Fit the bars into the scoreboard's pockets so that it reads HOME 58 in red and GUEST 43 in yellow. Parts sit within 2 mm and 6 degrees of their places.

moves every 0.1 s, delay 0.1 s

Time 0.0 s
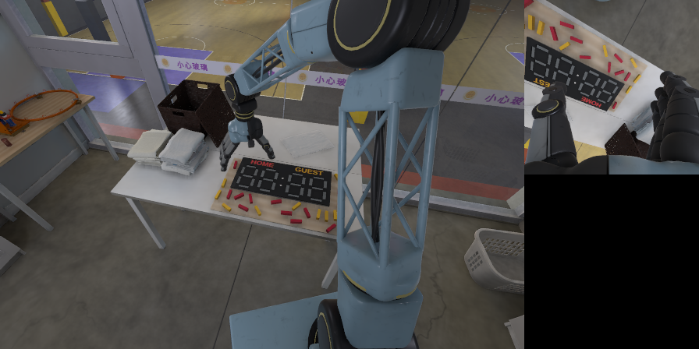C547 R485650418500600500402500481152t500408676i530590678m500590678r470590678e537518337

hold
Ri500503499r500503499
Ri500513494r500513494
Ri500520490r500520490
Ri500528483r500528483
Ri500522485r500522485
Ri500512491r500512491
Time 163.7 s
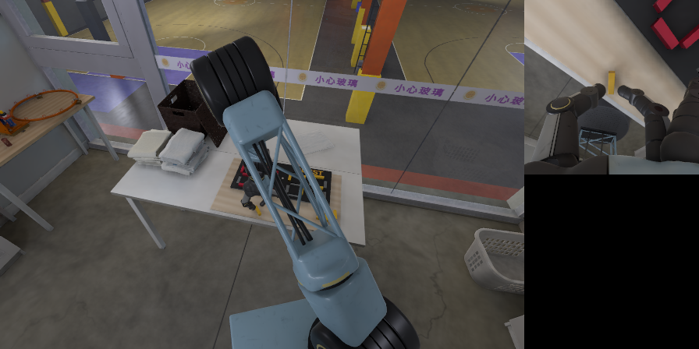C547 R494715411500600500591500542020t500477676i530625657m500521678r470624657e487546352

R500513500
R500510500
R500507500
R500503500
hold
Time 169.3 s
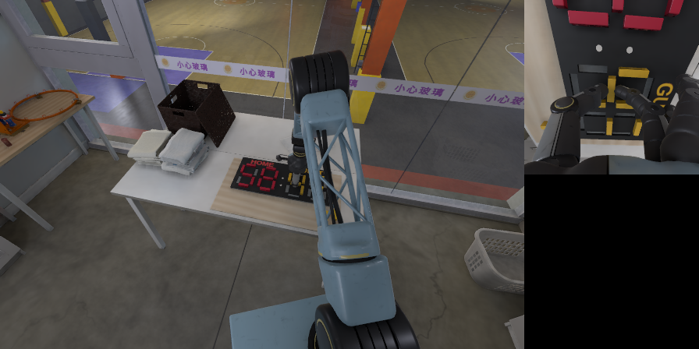C547 R540718449500600500523500597009t500482676i530611667m500515678r470611667e528559378

hold
hold
Rt500502499m500498499
Rt500501500m500499500
Rt500499500m500501500
hold
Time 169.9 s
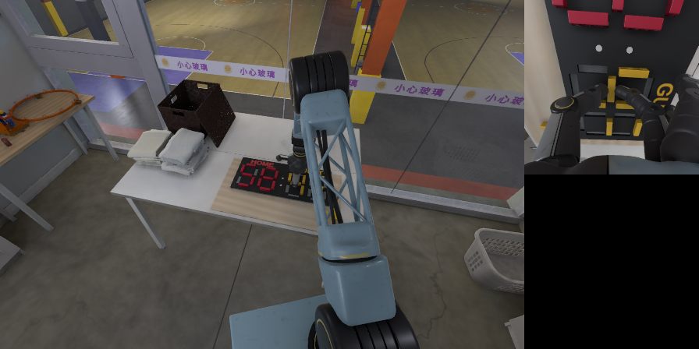C547 R540718449500600500523500597010t500482676i530611667m500515678r470611667e528559378

Rt500498500m500501500
Rt500498500m500501500
Rt500497500m500502500
hold
Rt500498500
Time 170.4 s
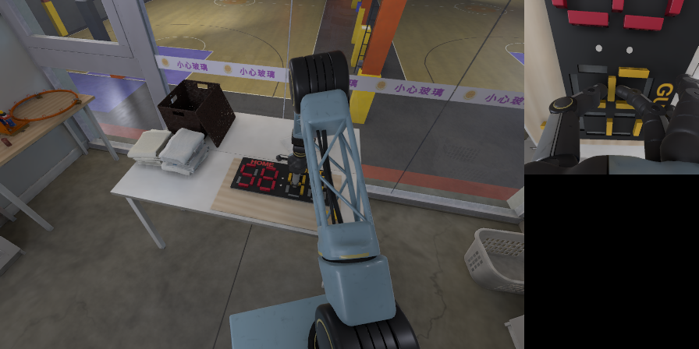C547 R540718449500600500523500597014t500480676i530611667m500517678r470611667e528559378

hold
R501496500t500498500m500502500
R501490500
R503484495t500499500i500506496r500505496
R508481486500499500500i500510493r500509493
R516483475t500498500i500510493m500503500r500510493e505478486
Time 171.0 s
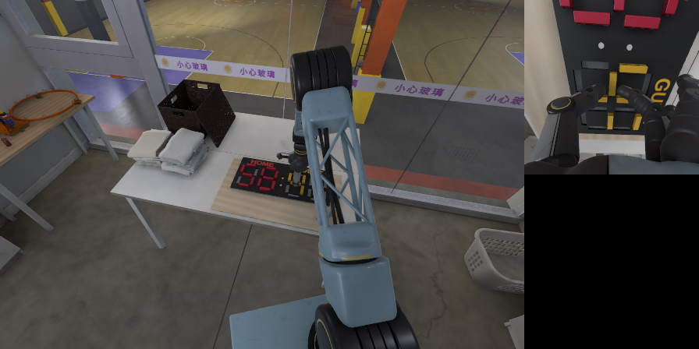C547 R541713448500600500523500597019t500477676i530614665m500520678r470613666e529556376

R522489466499499500500t500494500i500508494m500506500r500507495e510478485
R525495461499498500500t500491500i500505496m500509500r500505496
R528498460t500489500m500511500
R527499460t500488500i500501499m500512500
R526500459499499499500t500489500m500511500r500501499
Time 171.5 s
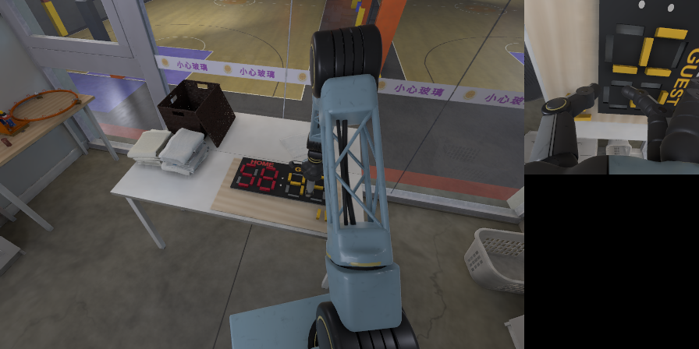C547 R553709428500600500521500598039t500468676i530624657m500530678r470624658e536544368

R527501459r500501499
R526502460500499500500i500502498
R524505464i500502498
R520507471499499500500
R512508480
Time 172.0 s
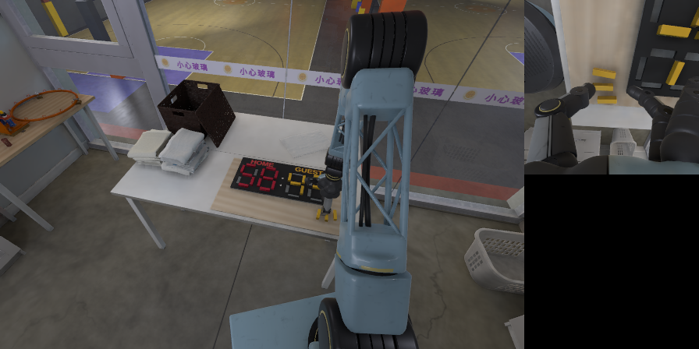C547 R567711408500600501519499598057t500459676i530623659m500539678r470625657e548537361

R506507490i500503497
R503505497
R501503499
hold
hold
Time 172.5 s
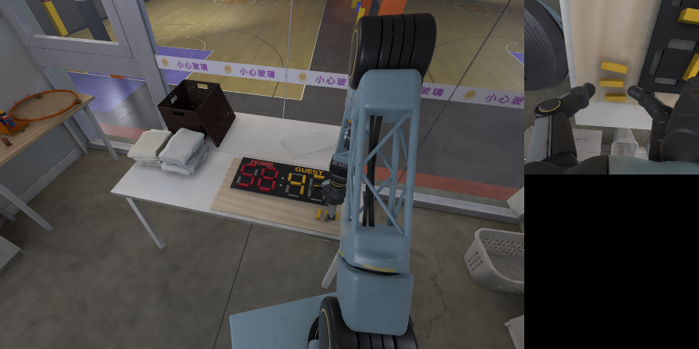C547 R570714403500600500518500598057t500459676i530622659m500539678r470625657e552538362

hold
hold
R500505500
R500510500
R500513500
R500513500
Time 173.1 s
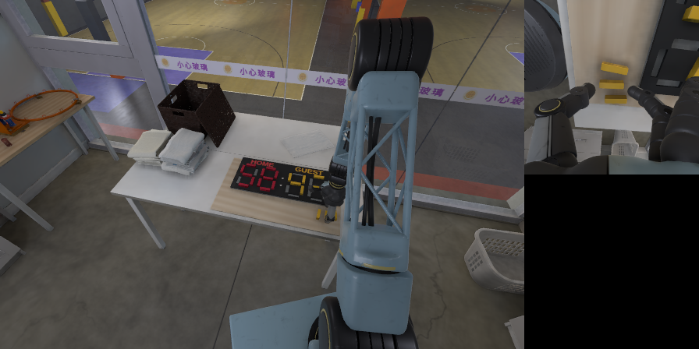C547 R570716403500600500518500598057t500459676i530622659m500539678r470625657e553540363

R500511500
R500507500
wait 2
Rt500502500i500502498m500498500
R500501500t500506500m500494500
hold
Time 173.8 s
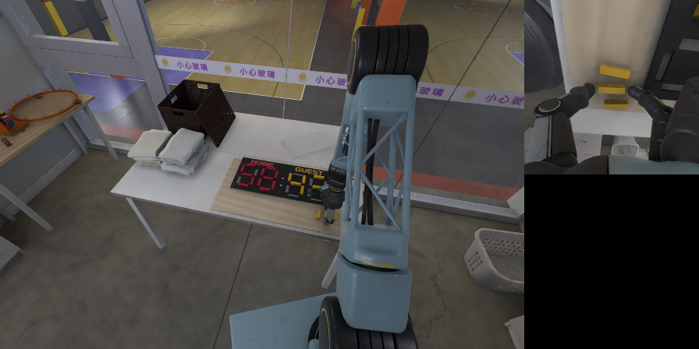C547 R570720403500600500518500598057t500459676i530622659m500539678r470625657e554543366

Rt500506500m500494500
Rt500506500m500494500
Rt500502499m500496499r500499501
Rt500503499i500500499m500494498r500494505
Ri500498502r500493506
Ri500498502m500495499r500492506
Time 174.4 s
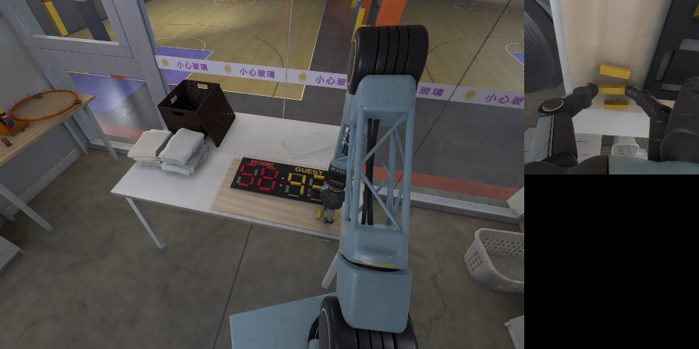C547 R570721403500600500518500598046t500464676i530621661m500533678r470623658e554543366

Ri500499501m500496499r500493506
Rr500493505
R500499500
R500493500
R500485500
